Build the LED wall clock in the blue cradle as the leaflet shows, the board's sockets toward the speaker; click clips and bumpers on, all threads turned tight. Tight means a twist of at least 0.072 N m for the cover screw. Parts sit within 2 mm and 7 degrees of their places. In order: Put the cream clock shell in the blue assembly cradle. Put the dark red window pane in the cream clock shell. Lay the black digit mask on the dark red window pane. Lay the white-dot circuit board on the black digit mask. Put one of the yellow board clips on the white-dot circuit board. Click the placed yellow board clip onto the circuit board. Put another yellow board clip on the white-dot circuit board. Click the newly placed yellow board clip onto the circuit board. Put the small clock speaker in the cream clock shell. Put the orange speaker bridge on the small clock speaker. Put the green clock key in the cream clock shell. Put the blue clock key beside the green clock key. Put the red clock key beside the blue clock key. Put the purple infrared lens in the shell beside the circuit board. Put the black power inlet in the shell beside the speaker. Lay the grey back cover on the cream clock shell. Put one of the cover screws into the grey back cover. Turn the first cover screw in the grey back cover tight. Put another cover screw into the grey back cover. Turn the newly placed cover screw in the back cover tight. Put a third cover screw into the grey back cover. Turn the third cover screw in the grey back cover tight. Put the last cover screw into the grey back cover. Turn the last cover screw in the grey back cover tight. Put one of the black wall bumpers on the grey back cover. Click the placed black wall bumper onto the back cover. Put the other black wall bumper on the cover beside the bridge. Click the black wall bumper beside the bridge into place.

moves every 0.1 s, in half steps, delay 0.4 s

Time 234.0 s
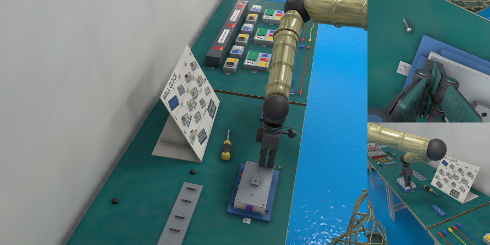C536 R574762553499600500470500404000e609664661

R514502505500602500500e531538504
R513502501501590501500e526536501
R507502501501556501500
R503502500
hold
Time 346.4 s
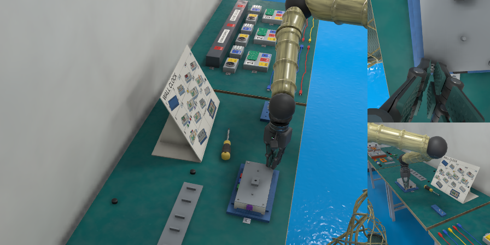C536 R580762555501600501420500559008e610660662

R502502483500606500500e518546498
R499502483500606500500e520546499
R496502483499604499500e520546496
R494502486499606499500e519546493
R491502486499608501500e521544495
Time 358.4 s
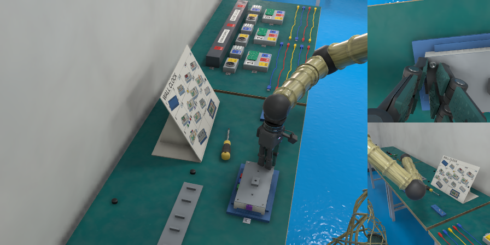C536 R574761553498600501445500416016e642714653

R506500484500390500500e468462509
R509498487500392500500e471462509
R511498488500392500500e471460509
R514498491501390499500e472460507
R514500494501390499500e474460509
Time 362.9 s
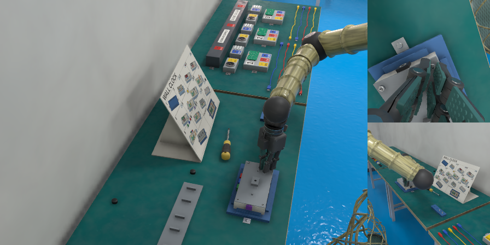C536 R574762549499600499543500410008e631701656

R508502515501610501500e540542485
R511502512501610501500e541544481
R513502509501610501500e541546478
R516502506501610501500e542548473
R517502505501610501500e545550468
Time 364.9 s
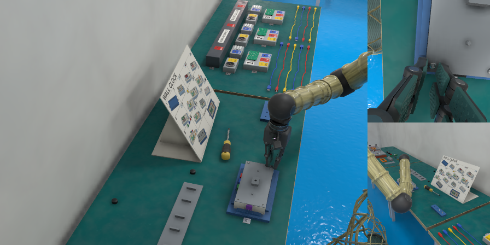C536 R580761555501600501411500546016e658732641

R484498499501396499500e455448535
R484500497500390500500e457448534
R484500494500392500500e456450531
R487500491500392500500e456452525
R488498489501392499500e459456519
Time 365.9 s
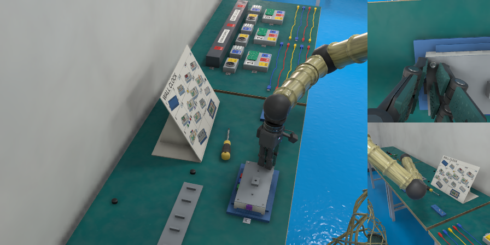C536 R574761553498600502450500414016e642713653

R506498484500392500500e468462509
R508500485500396500500e471464509
R509502490500404500484e475466507
R508502494499432499500e485476505
R504502498499470499500
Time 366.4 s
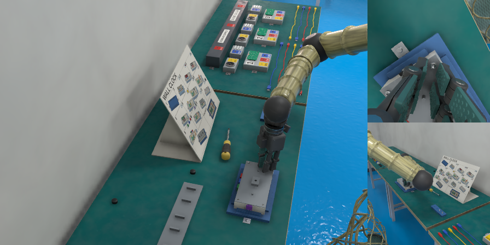C536 R574761549498600499548500412016e632702656

hold
R500502500
R496502502500526500500
R492502506500562500500e517524493
R489502509500590500500e526536491
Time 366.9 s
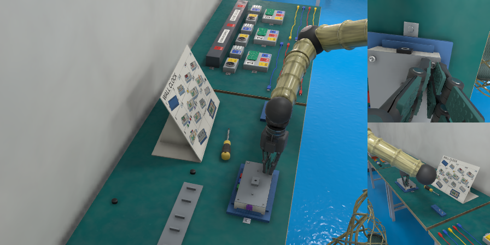C536 R576761547499600498589500455008e626695658

R492502512500604500500e531540490
R494502513500608500500e532540491
R497502516500608500500e533540490
R499502516501610501500e536540489
R502502515501610501500e538540488
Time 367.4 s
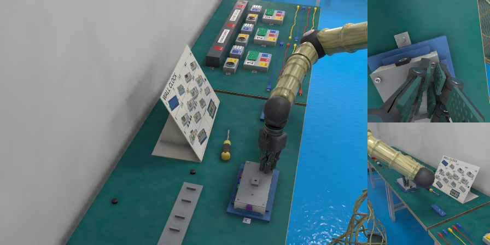C536 R574761549498600498557500418008e629699657

R505502515500610500500e539542486
R509502514500610500500e542544483
R512502511501608501500e541544481
R515502508501608501500e543546476
R514502505500610500500e544550472
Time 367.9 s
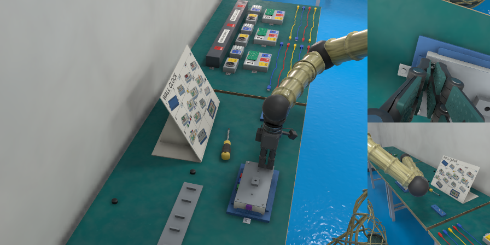C536 R574761553498600500460500408008e638709654

R516502503500608500500e543552466
R517502499500604500500e542552462
R514502496501598499500e537550458
R510502495501570499500e525538466
R504502496501532501500
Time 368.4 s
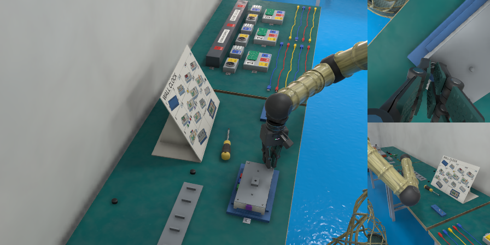C536 R577761555500600501401500486008e650721649

R501502499
hold
hold
hold
R500500500501498499510e489488509
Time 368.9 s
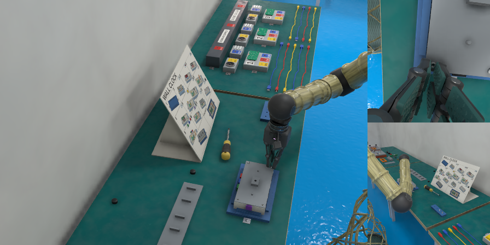C536 R580761555500600502411500546007e658732641

R500498500501498499508e487484512
Re493492507
hold
hold
R499500499
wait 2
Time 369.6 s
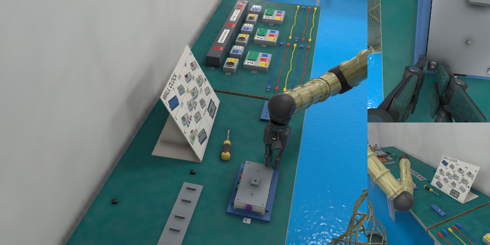C536 R580761555501600502411500545016e656730642

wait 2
R500498500
R500488500e488482516
R500478506500496500514e478464531
R502480528500482500500e485442553
R505488555499464499500e499416579
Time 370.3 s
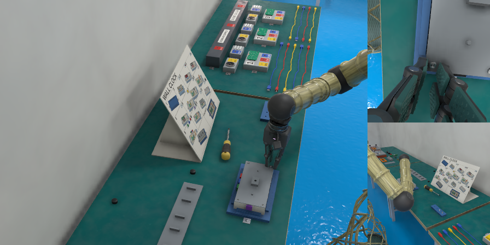C536 R579761555501600502411500545016e656730642

R507494592499442499500e527394596
R510496618499424499500e555388597
R512498628499418499500e570390589
R511498625500418500500e572394575
R508498623500420500500e572402561
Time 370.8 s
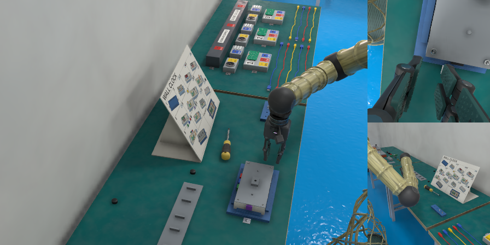C536 R580758559501600502407500537030e653717654

R508498620500422500500e568406550
R510498618500422500500e563412540
R511498620500422500500e560414532
R512500618501424499500e558424525
R511498614501424499500e552430520
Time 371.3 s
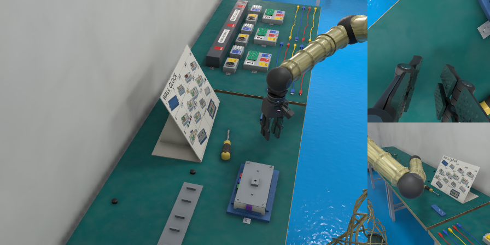C536 R583757594499600502408500460030e670688676

R509498610500424500500e546438514
R508510611500426500500e540452509
R509524613501426499500e533468505
R508526593503438500500
R507518565501456501500
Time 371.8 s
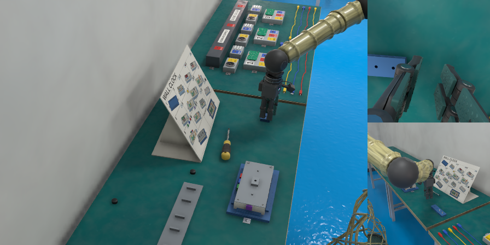C536 R585758623499600501452500412030e686666684

R502508534500474500500
R501500511
R500498500503498500500
hold
R501500499500500500488
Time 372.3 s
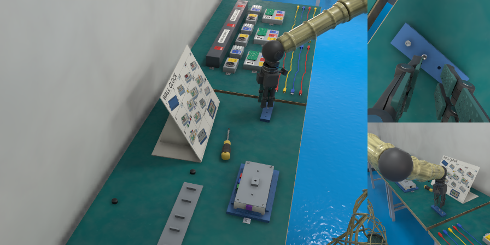C536 R587762653499600499516500401030e694657686

R501504499
R500508497
R498514496
R500522497
R500522497
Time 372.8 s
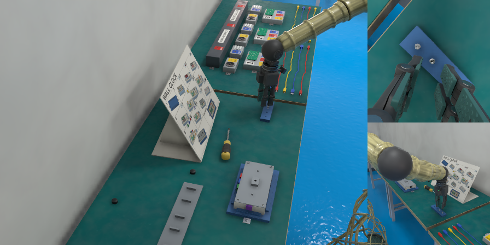C536 R588763655499600500521500402029e694657686

R500516497
R500508500
R500502500
hold
R500498497500500500482
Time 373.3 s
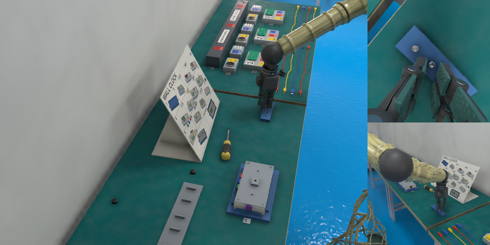C536 R588767654499600500521500402018e693659685

hold
hold
hold
hold
hold
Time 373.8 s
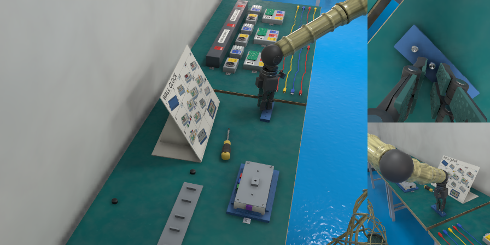C536 R587768654499600499521500402014e693659685

R500486500
R500468497
R496446483500490500500
R491436465500474500500e501490501
R481448435501446499500e484512499
R472468402501420499500e460534497
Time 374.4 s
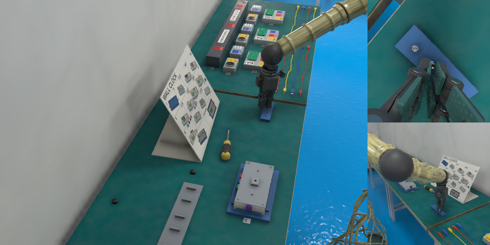C536 R587767654499600500521500402008e693659685

R463486382500404500500e440550492
R462496375500398500500e428558487
R463502370499396499500e417562482
R463502370499396499500e410560478
R463500370500396500500e404558473
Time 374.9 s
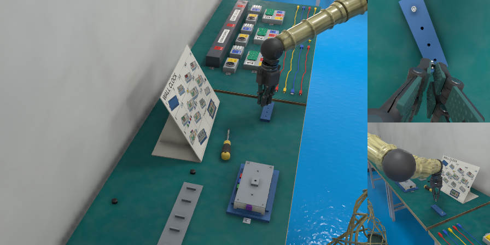C536 R583754638499600500564500423008e690659685

R460500371500396500500e398554468
R461500369500394500500e391550460
R461500372500394500500e388544454
R463500370500394500500e385538449
R463498370499396499500e382530443
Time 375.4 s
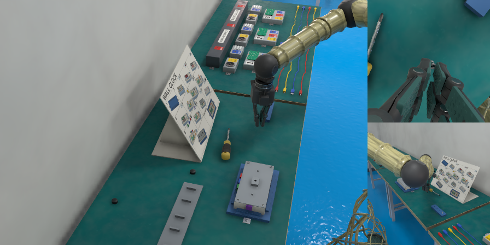C536 R573754603500600499599500511008e667676680

R461498372499396499500e380522436
R461500372500396500500e381516429
R461500372500394500500e382510422
R464498372500394500500e385500419
R463498373500396500500e389494412
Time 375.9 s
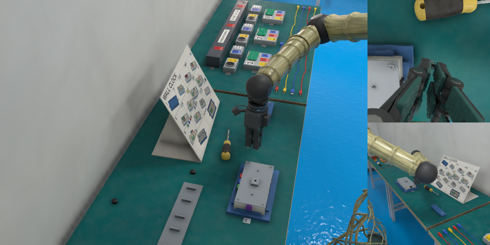C536 R563754568502600500545499589008e636687667

R463498376500398500500e394488408
R467498387499408499500e410486415
R473500407497422500500e429486426
R484508440499450501500e459494453
R493514472499476501500
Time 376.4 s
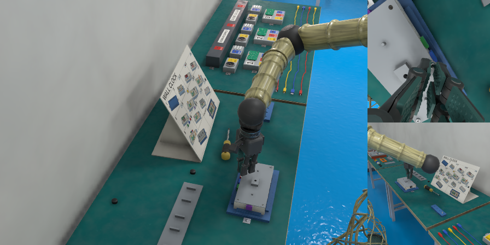C536 R552754533501600502449499586008e603689645

R498510493
hold
hold
hold
R499502499
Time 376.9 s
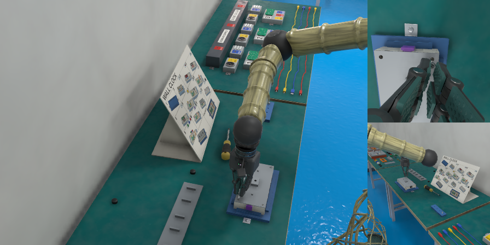C536 R547756515500600502414499550008e587686628

R497504497
R499506499
R500506497
R501506499
R500506500
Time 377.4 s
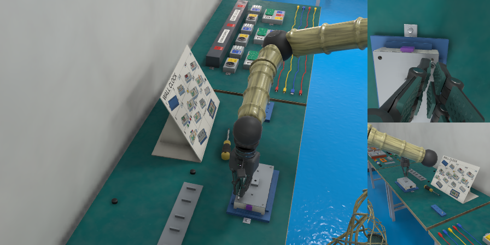C536 R547756515500600502414499551008e587686628

R500506500
R500504500
R501502499
hold
hold
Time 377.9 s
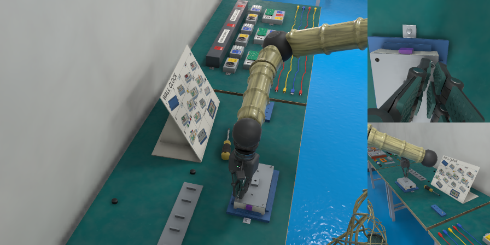C536 R547758515500600502414499551008e587687627

hold
R500502500
R500504500e503508497
R501508499e503510497
R501510499e503508497
R500508500
R500506500
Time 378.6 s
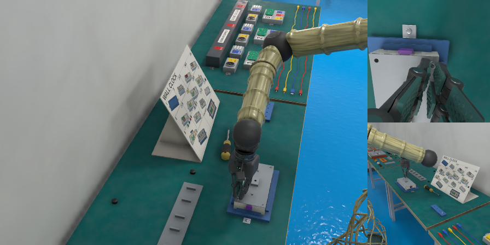C536 R547759515500600502414499551008e587687627

R500504500501500499500
hold
hold
R504502496500538500500e510522498
R509502492500580500500e519542493
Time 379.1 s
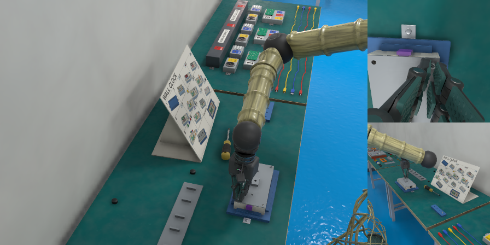C536 R547761515500600502414499551008e588689627

R511502488499598499500e523550489
R509502484500604500500e525552487
R506502484500606500500e524556482
R502502483500606500500e527556479
R499504483499608501500e528556477
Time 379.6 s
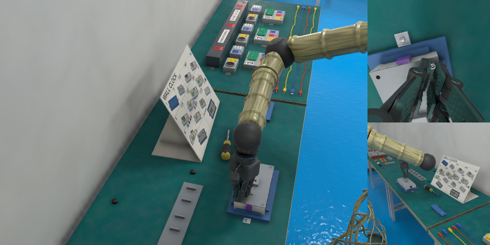C536 R548761514501600502439500579008e589693626

R496504483499610501500e530558473
R493504483500610500500e529560470
R489504485500610500500e531560466
R487504488500610500500e533558465
R485504492499610501500e536558463
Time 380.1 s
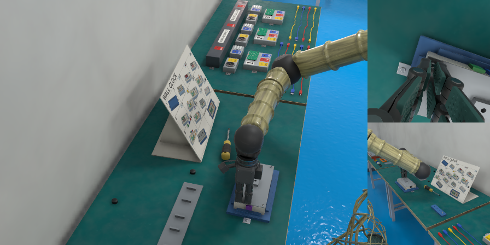C536 R549761510501600500535500594008e596707621

R484504497499610501500e537558461
R484504499499612501500e539556460
R485504502499612501500e540556455
R485504505499610501500e543554452
R488504508499610501500e545554449
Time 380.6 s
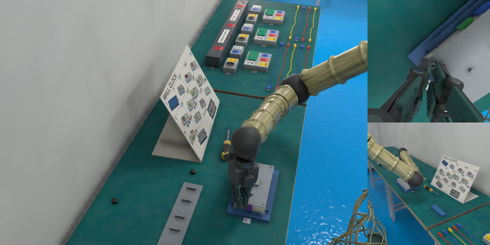C536 R545761507500600499598500517008e604723611

R491504510501612501500e546552445
R492504512501612501500e548552441
R495506514500610503500e550550438
R499506516500608503500e549544442
R504506514501604501500e529524470
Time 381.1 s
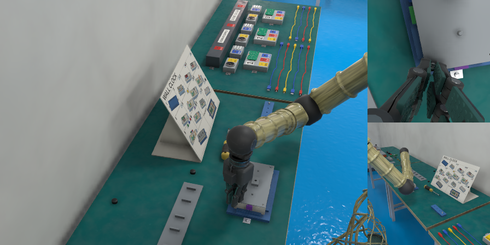C536 R541761509499600499564500423008e615737599

R505506512500600500500e510504504
R508506512500598500500e501496520
R509506511501596501500e500494524
R512506508501596501500e500492524
R513506506500596500500e500492524
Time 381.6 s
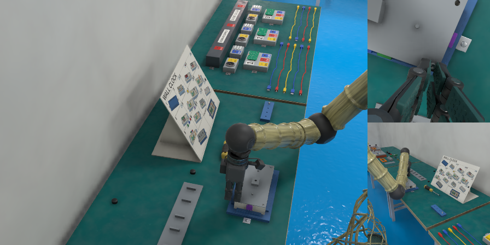C536 R540761513498600501469500405008e626748585

R514506505500596500500e498492523
R516506503501596499500e498494520
R517504499501596499500e499494516
R515504498501592499500e499496513
R511504497501564499500e498496509
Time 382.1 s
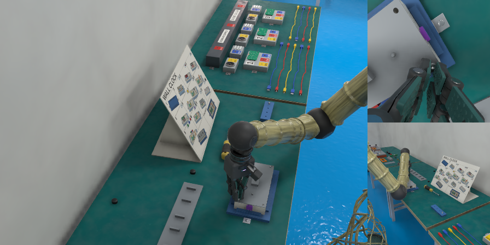C536 R543761515499600501406500467008e626747591

R505504497501528499500e499498504
hold
hold
R501504499501498499510
R501504499501498499508
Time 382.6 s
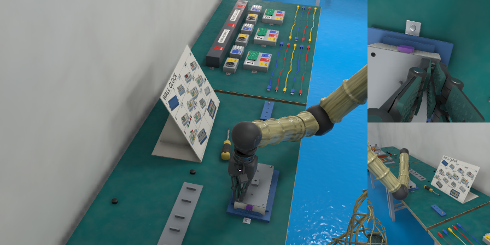C536 R546761515501600502408500540008e626745594

hold
R500502500
R500502500500498500500
R494500500500470500500
R487500502501432501500e463464545
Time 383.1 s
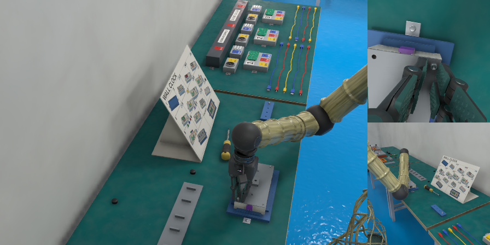C536 R547761515501600502409500541016e626745594

R483500504501406501500e454450555
R483500501500394500500e449442557
R483500498499390499500e446438554
R484500494499388499500e447438547
R485498492500388500500e451440540
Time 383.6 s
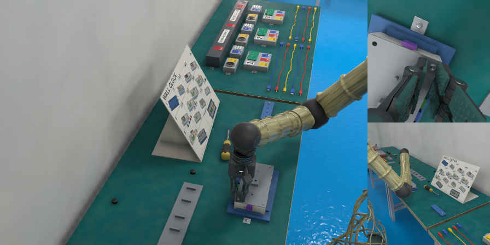C536 R545761515500600502400500510016e622742599

R488498489500388500500e452440532
R492498488500390500500e455442527
R495498485499390499500e457444521
R498498482499388499500e458444517
R500498482500390500500e461446514
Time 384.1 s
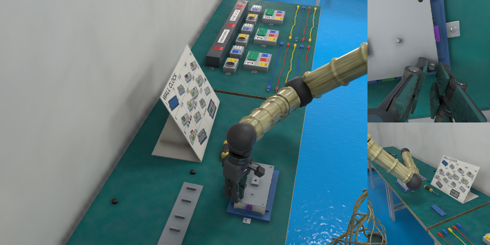C536 R541761514498600502441500420016e608726612

R505498483500390500500e465448512
R508498485499390499500e468450512
R511498488499390499500e470450513
R514500491500390500500e472452510
R515500495500390500500e474452509
